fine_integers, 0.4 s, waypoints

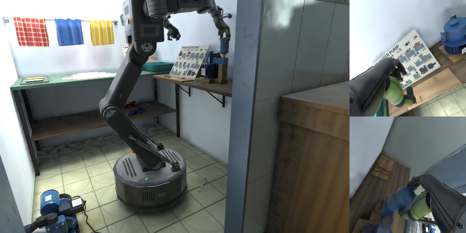R 562 -29 1048, -1 -1 -100, -9 -100 1, 51, tips 15 13 124, 23 81 125, 6 78 125, -10 43 56, -22 41 51. L 346 339 1064, 0 0 -100, -99 -15 0, 20, tips 17 -23 106, 17 -71 107, 6 -44 74, -9 -40 66, -22 -39 60. Base. Camera -316 -1296 1027, 35 88 -32, 93 -38 -3
56171,-2949,104788,31328,-1347,-98,5126,1468,1291,12438,2332,8066,12526,574,7768,12488,-980,4271,5567,-2176,4150,5131,34630,33933,106392,-23810,20456,23,1995,1669,-2264,10626,1695,-7133,10731,646,-4385,7410,-949,-4001,6616,-2170,-3919,5959,0,0,0

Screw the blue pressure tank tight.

56718,-3235,104898,30299,8044,126,7085,1483,264,12444,2345,8908,12532,571,8975,12500,-980,4171,5967,-2177,4050,5331,34616,33954,106380,-23795,20491,-6,1986,1662,-2190,10610,1692,-7145,10822,647,-4355,7362,-948,-4003,6624,-2159,-3919,5967,10,26,6
